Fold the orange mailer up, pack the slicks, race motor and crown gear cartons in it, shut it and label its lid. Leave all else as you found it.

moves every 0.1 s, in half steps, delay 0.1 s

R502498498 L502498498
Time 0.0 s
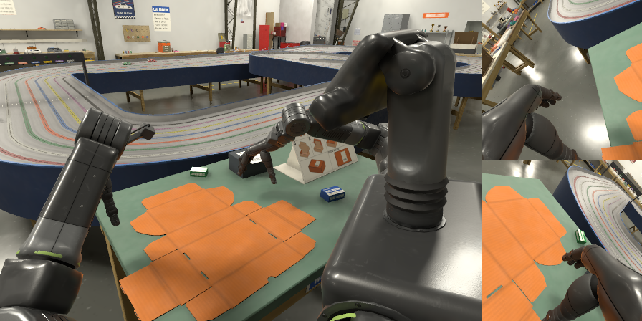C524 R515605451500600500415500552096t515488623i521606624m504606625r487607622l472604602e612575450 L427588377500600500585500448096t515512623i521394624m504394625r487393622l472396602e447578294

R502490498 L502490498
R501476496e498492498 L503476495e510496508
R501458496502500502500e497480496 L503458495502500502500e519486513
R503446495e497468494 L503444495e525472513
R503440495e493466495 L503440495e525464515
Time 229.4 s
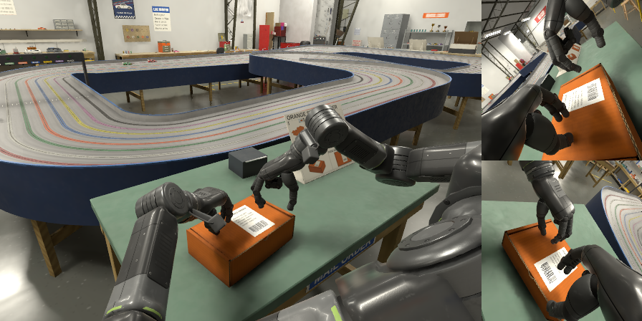C524 R525592400506600498405506532058t515510624i524583625m506584625r490540566l479539560e608580425 L490606394518593532455537419048t512494625i524431625m506431625r490460566l478461559e474583284

R554490577501466516500 L471444434489480504500t502499500i500487500m500488500
R562502586501464518500 L466458421487476505500t502484502
R560508590501464518500 L461470414485474505500t502480503e491436414
R558510591501464518500 L457474413485474505500m500499500
R556508587501464518500 L457474415485474505500
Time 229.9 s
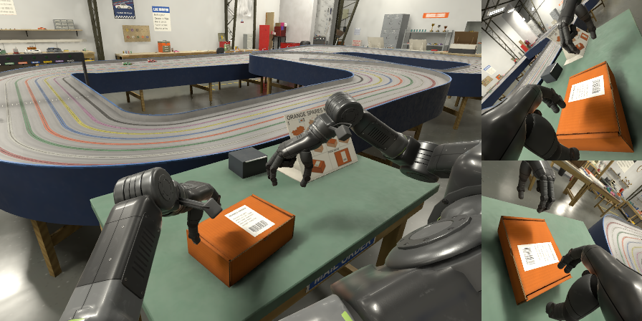C524 R537591420492600499400492502059t515510624i524584625m506584625r490540566l479539560e635581429 L481595376509596525471526408063t515494624i524416625m506416625r490460566l478461559e471569265

R553510583501466516500 L460476418485476505500t500498500
R535506554500478510500 L476484448489484504500
R514502522 L492494479
hold
R500500500502500500500
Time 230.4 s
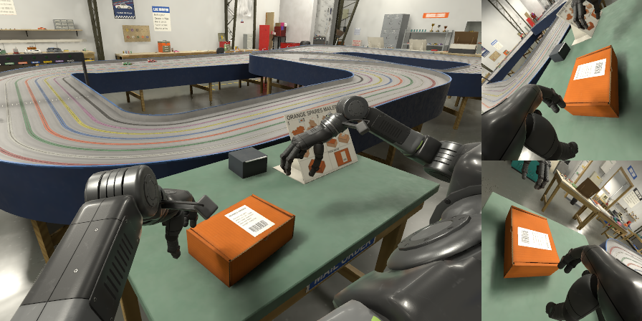C524 R545592434483598496403482483059t515510624i524584625m506584625r490540566l479539560e645581428 L474592362503598517484517403060t515491624i524416625m506416625r490460566l478461559e473560254

hold
hold
hold
hold
R503498495
hold
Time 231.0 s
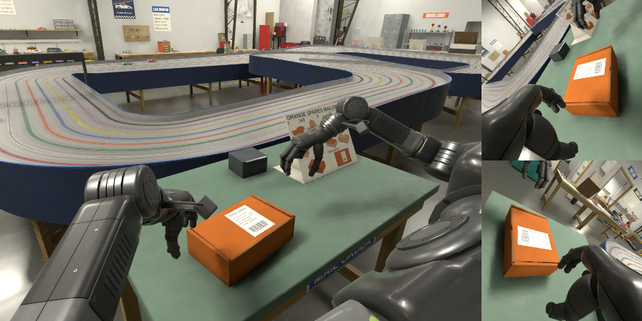C524 R545592434483598497403483482059t515510624i524584625m506584625r490540566l479539560e645581428 L474592362503598517484517403060t515491624i524416625m506416625r490460566l478461559e473560255

hold
hold
hold
hold
hold
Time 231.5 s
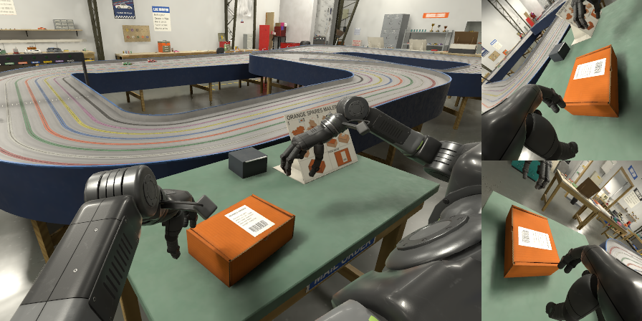C524 R545592433483598497403483482059t515510624i524584625m506584625r490540566l479539560e645581428 L474592362503598517484517403060t515491624i524416625m506416625r490460566l478461559e473560255

hold
hold
hold
hold
hold
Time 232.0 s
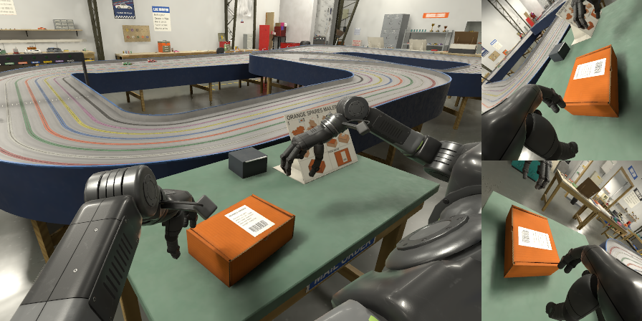C524 R545592433483598497403483482059t515510624i524584625m506584625r490540566l479539560e645581428 L474592362503598517484517403060t515491624i524416625m506416625r490460566l478461559e473560255

done
